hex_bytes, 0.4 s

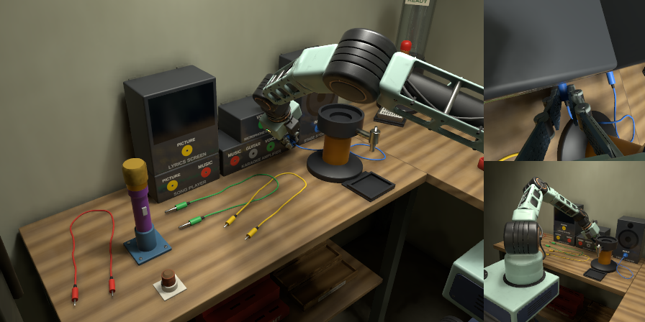R 137 619 1091, 26 78 57, 66 -57 49, 14. Base. Camera 671, 0 53 85, 100 1 0

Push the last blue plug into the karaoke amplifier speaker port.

8008008007FF7F6801D027FC801801
